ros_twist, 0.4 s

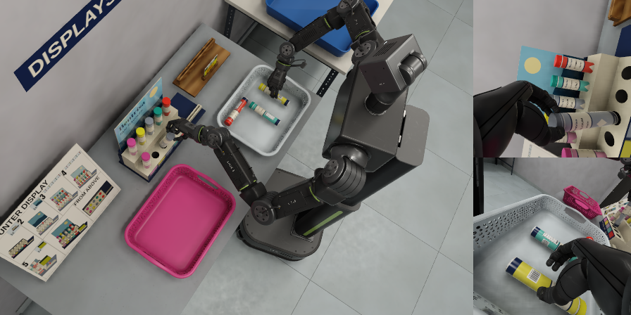R 292 -300 63, -19 5 -98, 25 97 0, 34, tips 13 16 104, 20 62 105, 6 63 105, -8 34 56, -18 33 50. L 617 117 216, 54 35 -77, -77 57 -28, 21, tips 11 -21 104, 20 -52 105, 4 -58 106, -8 -36 47, -18 -35 43. Base. Camera 390 704 1641, -1 -38 -93, -94 -31 14

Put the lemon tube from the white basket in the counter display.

right_twist: {linear: {x: -0.005, y: 0.002, z: -0.024}, angular: {x: 0.00, y: 0.00, z: 0.00}}
right_gripper: {position: 0.034}
right_thumb: {thumb_x: 0.000, thumb_y: 0.000, thumb_z: 0.000}
right_index: {index_x: 0.000, index_y: 0.000, index_z: 0.000}
right_middle: {middle_x: 0.000, middle_y: 0.000, middle_z: 0.000}
right_ring: {ring_x: 0.000, ring_y: 0.000, ring_z: 0.000}
right_little: {little_x: 0.000, little_y: 0.000, little_z: 0.000}
left_twist: {linear: {x: -0.005, y: 0.002, z: -0.002}, angular: {x: 0.04, y: 0.11, z: 0.00}}
left_gripper: {position: 0.006}
left_thumb: {thumb_x: 0.000, thumb_y: 0.000, thumb_z: 0.000}
left_index: {index_x: 0.000, index_y: 0.000, index_z: 0.000}
left_middle: {middle_x: 0.000, middle_y: 0.000, middle_z: 0.000}
left_ring: {ring_x: 0.000, ring_y: 0.000, ring_z: 0.000}
left_little: {little_x: 0.000, little_y: 0.000, little_z: 0.000}
cmd_vel: {linear: {x: 0.000, y: 0.000}, angular: {z: 0.000}}
